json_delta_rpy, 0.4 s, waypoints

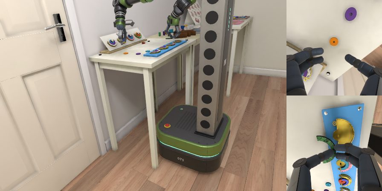R 217 -122 845, 7 0 -100, -100 3 -7, 2, tips 0 -10 129, 12 9 131, -12 9 131. L 407 213 871, 6 -5 -100, -50 87 -7, 48, tips 0 33 130, 12 -32 130, -12 -32 130. Base. Camera -400 1168 1087, 53 -73 -44, -83 -55 -9

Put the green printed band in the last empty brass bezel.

{"right": {"position": {"x": -45.7, "y": -25.1, "z": -16.0}, "rotation": {"roll": 0.1, "pitch": -0.3, "yaw": 0.4}, "grip": 0.00, "thumb": {"thumb_x": 0.0, "thumb_y": 10.1, "thumb_z": -6.2}, "index": {"index_x": 0.0, "index_y": -7.8, "index_z": -4.1}, "middle": {"middle_x": 0.0, "middle_y": -8.8, "middle_z": -5.0}}, "left": {"position": {"x": 122.6, "y": 68.3, "z": -30.0}, "rotation": {"roll": 1.2, "pitch": 0.9, "yaw": -25.2}, "thumb": {"thumb_x": 0.0, "thumb_y": 0.1, "thumb_z": -0.1}, "index": {"index_x": 0.0, "index_y": -0.1, "index_z": -0.1}, "middle": {"middle_x": 0.0, "middle_y": -0.2, "middle_z": -0.1}}, "base": {"forward": 0.4, "left": 0.1, "turn_left": 0.0}}
